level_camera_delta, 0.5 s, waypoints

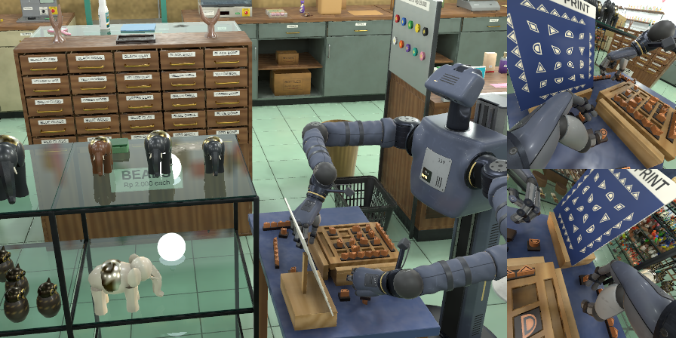R 167 959 1593, 1 100 -1, -63 0 -77, 26, tips 15 26 124, 23 67 126, 6 67 126, -10 40 66, -21 39 60. L 319 964 1408, 19 62 76, 97 0 -25, 28, tips 15 -25 124, 24 -69 126, 7 -68 125, -10 -40 66, -21 -39 60. Camera 1828, 0 41 91, 100 0 0

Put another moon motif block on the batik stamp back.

R500500500t500500500i500500500m500500500r500500500l500500500 L500503501505492499501t500501501i500498501m499501499r500500500l500500500
